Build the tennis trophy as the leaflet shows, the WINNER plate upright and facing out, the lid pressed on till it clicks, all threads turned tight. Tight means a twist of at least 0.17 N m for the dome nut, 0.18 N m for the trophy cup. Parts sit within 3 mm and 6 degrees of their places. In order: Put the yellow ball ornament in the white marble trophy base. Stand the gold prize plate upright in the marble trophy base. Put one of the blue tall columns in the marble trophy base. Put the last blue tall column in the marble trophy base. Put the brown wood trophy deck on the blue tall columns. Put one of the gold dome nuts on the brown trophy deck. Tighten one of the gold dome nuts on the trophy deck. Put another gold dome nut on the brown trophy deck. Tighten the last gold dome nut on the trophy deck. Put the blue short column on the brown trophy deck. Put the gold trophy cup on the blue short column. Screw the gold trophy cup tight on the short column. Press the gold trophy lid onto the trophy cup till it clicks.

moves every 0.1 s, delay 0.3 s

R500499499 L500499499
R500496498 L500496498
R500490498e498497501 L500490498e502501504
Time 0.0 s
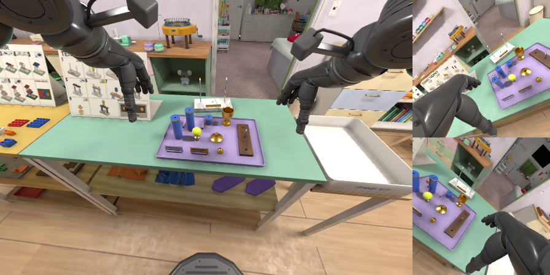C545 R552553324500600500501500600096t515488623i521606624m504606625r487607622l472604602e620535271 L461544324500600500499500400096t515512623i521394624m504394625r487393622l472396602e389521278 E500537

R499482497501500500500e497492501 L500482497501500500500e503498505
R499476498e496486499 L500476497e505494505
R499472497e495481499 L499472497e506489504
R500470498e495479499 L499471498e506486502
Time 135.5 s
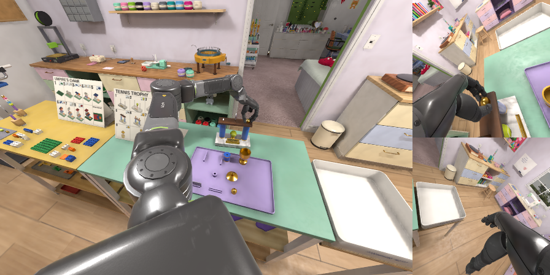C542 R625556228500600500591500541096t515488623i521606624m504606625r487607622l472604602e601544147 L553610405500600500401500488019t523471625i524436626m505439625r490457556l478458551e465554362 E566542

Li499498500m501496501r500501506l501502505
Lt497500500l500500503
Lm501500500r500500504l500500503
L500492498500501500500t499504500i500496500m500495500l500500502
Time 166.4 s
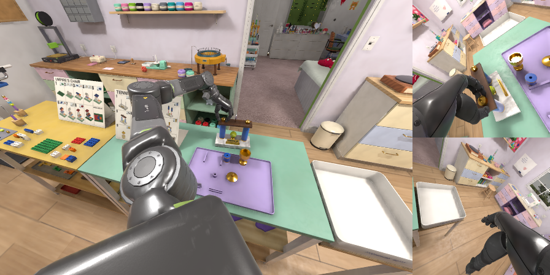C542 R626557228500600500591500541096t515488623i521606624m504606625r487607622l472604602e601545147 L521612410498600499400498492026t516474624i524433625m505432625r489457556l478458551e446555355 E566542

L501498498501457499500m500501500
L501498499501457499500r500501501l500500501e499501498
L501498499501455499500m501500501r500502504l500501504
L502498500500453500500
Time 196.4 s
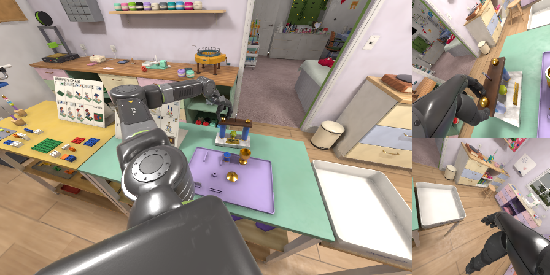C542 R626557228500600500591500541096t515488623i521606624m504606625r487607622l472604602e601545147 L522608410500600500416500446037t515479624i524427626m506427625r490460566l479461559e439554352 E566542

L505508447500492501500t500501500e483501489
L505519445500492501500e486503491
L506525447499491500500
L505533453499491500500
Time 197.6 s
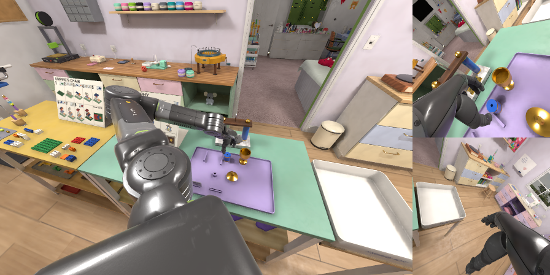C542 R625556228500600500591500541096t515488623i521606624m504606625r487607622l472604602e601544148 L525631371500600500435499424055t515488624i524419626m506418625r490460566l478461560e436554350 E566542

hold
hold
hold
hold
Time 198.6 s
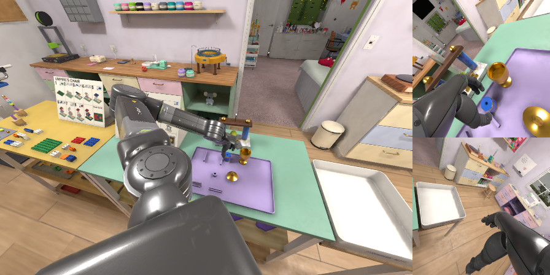C542 R625556228500600500591500541096t515488623i521606624m504606625r487607622l472604602e601544148 L525638371500600499435499424048t515485624i524422626m506422625r490460566l478461560e438554352 E566542

L500502499i500506500m500505500
Lt500496500i500506500m500505500
Lt500496500i500506500m500505500
Lt500496500i500506500m500505500
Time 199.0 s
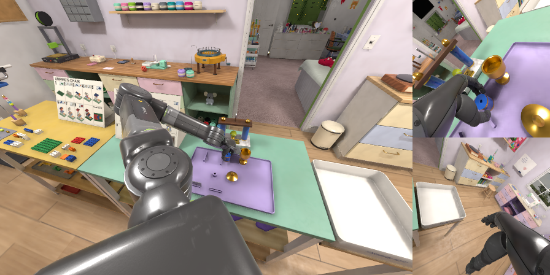C542 R625556228500600500591500541096t515488623i521606624m504606625r487607622l472604602e601544147 L525642371500600499435499424037t515480624i524429626m506428625r490460566l478461560e440554353 E566542

Lt500501500i499506500m500505500
Lt500497499i499503499m500501499
Lt501489498i499504499m500503499r500499498l501500498
Lt502481496i499506498m500504498r500500497
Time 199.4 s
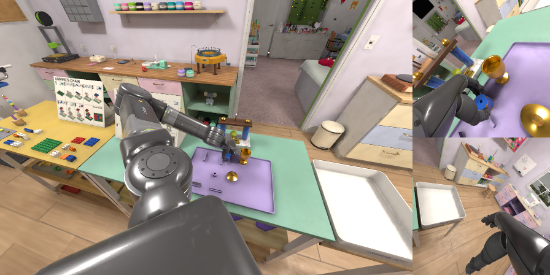C542 R625556228500600500591500541096t515488623i521606624m504606625r487607622l472604602e601544148 L525642371500600499435499424031t515479625i524434626m506432626r490460566l478461560e440554353 E566542

Lt502480496i499508498m500506498l501500497
Li499510497m500508497r500500497l501500497
L501494500r500500497
L501485500i498511497l500500498
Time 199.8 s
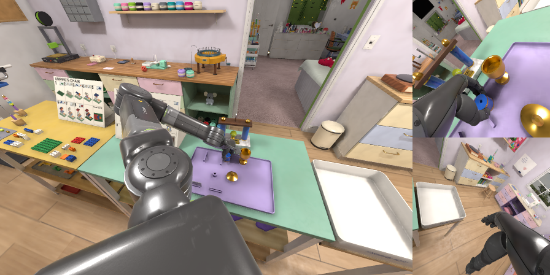C542 R625556228500600500591500541096t515488623i521606624m504606625r487607622l472604602e601544148 L525642371500600499435499424028t515476624i524434626m506433625r490460564l479461558e440554353 E566542

L501471500r500500497l500500498e485501492
L500457500e482501488
L501447502500499500500r499500497l500499498e482502488
L502441505500497500500e487502492
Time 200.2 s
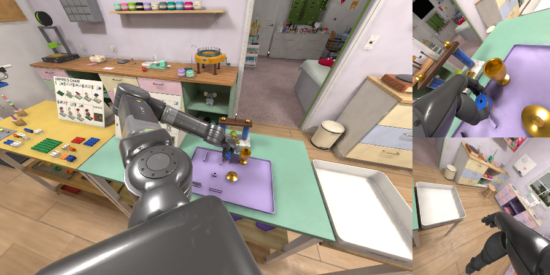C542 R625556228500600500591500541096t515488623i521606624m504606625r487607622l472604602e601544147 L525637371500600499435499424028t515476624i524434626m506433625r491460561l479461555e438554351 E566542

L504443511500495500500r500499498l500499498
L507444517500493500500
L510447525500490500500
L513452532500487501500r499499499l500499499
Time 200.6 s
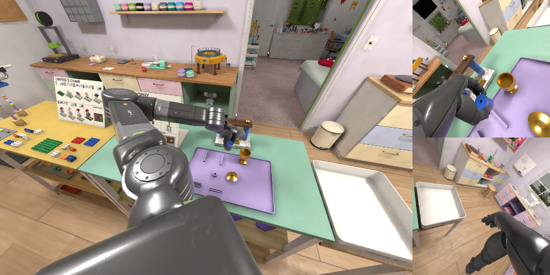C542 R626557228500600500591500541096t515488623i521606624m504606625r487607622l472604602e601545148 L526616373500600499438500421028t515476624i524434626m506433625r490460558l479460553e433555348 E566542

L515458539500484501500
L517466545500482500500
L518473548500480500500r500498499
L518480549500479500500
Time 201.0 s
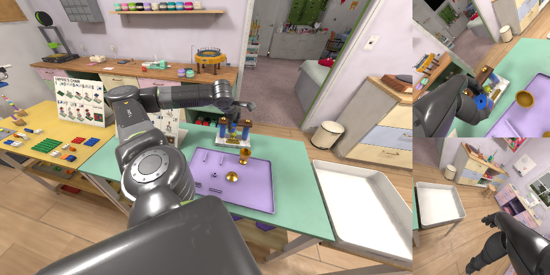C542 R626557228500600500591500541096t515488623i521606624m504606625r487607622l472604602e601544147 L530597385500600499452499412028t515476624i524434626m506433625r490459557l478459552e440554353 E566542

L516489542500482500500
L511502529501488500500
L505508516501493501500
hold
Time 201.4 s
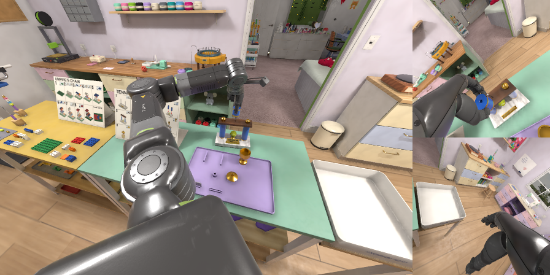C542 R625557228500600500591500541096t515488623i521606624m504606625r487607622l472604602e601544147 L536589403501600498476498403028t515476624i524434626m506433625r490457556l478458551e454552359 E566542

L500500500501499500500
hold
hold
hold
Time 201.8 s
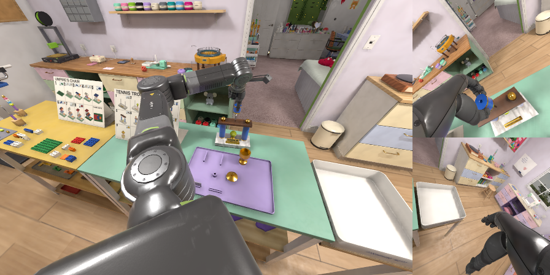C542 R625557228500600500591500541096t515488623i521606624m504606625r487607622l472604602e601544147 L538592408500600498482498402028t515476624i524434626m506433625r490457556l478458551e458551360 E566542

L499504500
L499508501500500499500
L499513501
L500516500
L500522499
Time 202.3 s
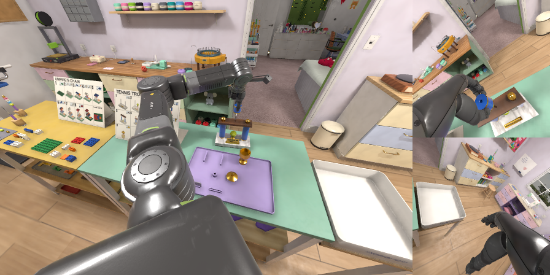C542 R625557228500600500591500541096t515488623i521606624m504606625r487607622l472604602e601544147 L538593408500600499482499402028t515476624i524434626m506433625r490457556l478458551e457552360 E566542

L500526498
L500524498
L500517499
L500508499
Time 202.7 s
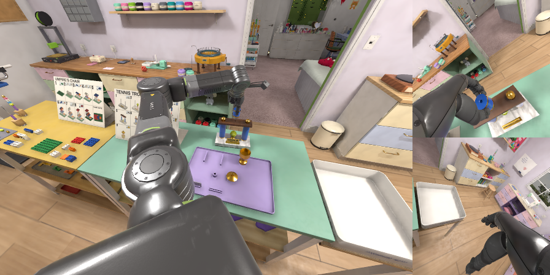C542 R625557228500600500591500541096t515488623i521606624m504606625r487607622l472604602e601544147 L538602408501600498482498402028t515476624i524434626m506433625r490457556l478458551e457553360 E566542

hold
hold
hold
Lt501486497i499508498m499505499
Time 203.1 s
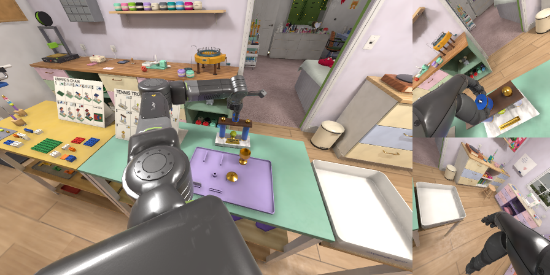C542 R625557228500600500591500541096t515488623i521606624m504606625r487607622l472604602e601544147 L538607408501600498482499402028t515477624i524434626m506433625r490457556l478458551e457553360 E566542

L500498499t500495499i500503499m500502499
Lt500501500i500499500m500499500
L500498499t500501500i500499500
L500497499t500502500i500498500m500498500
L500494499t500502500i500497500m500497500
L500485498t500505500i500493500m500494500r500501501l500501501
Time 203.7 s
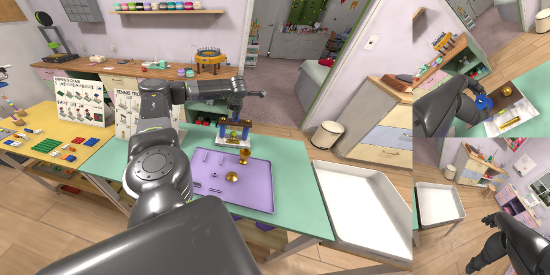C542 R625557228500600500591500541096t515488623i521606624m504606625r487607622l472604602e601544147 L538607408501600498482499402031t515478625i524433626m506432625r490457556l478458551e457553360 E566542

L501475496t500509500i500487500m500489500r500501502l500502504
L503466485500498500500t500514500i500484500m500485501r500502506l500501503
L505465472500496501500t500516499i500483499m500483500r500501504l501501505
L509479456500495501500t500511500r500503504l501501504
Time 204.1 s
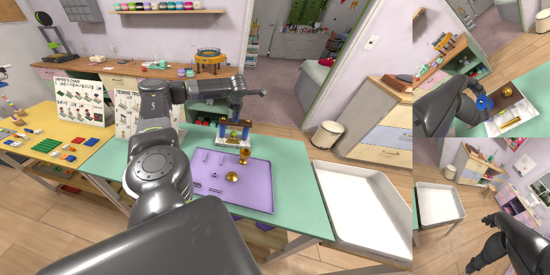C542 R625557228500600500591500541096t515488623i521606624m504606625r487607622l472604602e601544147 L538603408501600498482499402039t515482625i524428626m506427625r490458556l478459552e457553360 E566542

L511499446500495501500r500502503l501501504
L512515441500496501500r500501503e510498503
Re499498499 L512523442500496501500r500500502l500500502e515498504
L511531446500495500500e520500505
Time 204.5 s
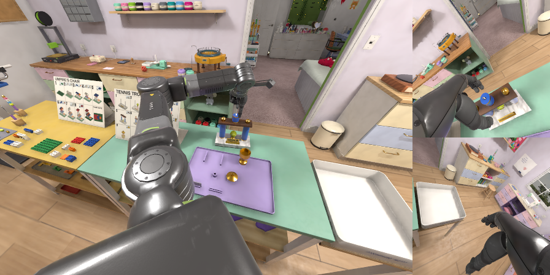C542 R626557228500600500591500541096t515488623i521606624m504606625r487607622l472604602e601545147 L540593396501600499487499401073t515498624i524410625m506410625r490460562l479461557e459552360 E566542

L509540453500495500500r500499502e523504505
L506547465500495500500
L504550476500496501500
L502543487500497501500
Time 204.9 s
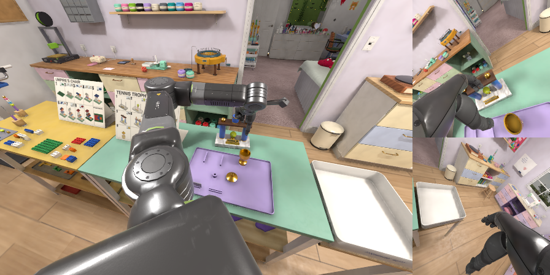C542 R626557228500600500591500541096t515488623i521606624m504606625r487607622l472604602e601545147 L545606373501600500495500400075t514498625i524409625m506409625r490461565l478461560e465552362 E566542

L501532494500498500500
L500516498
L499506499
hold
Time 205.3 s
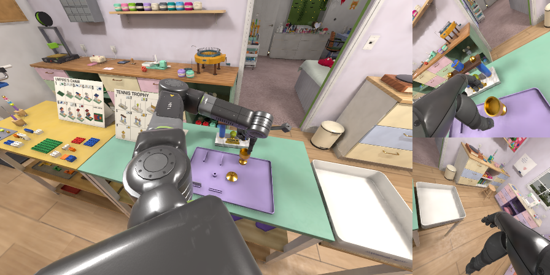C542 R625557228500600500591500541096t515488623i521606624m504606625r487607622l472604602e601544147 L546622367500600500499500400075t515498625i524409625m506409625r490460566l478461560e472556363 E566542

hold
hold
L500510499t500498500i500505500m500503500
L500521499t500496500i500507500m500505500
L499523499m500505500
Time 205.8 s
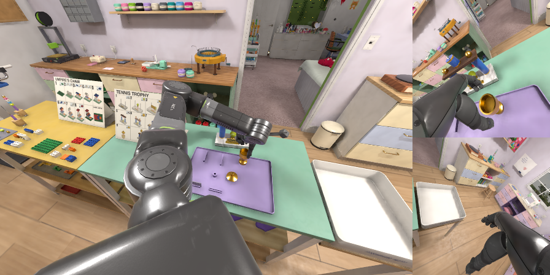C542 R625557228500600500591500541096t515488623i521606624m504606625r487607622l472604602e601545147 L546625367500600500499500400075t515498625i524409625m506409625r490460566l478461560e472556363 E566542

L499515499t500496500i500506500m500505500
L500507499t500496500i500506500m500505500
L500502499i500506500m500505500
Lt500496500i500505500m500505500
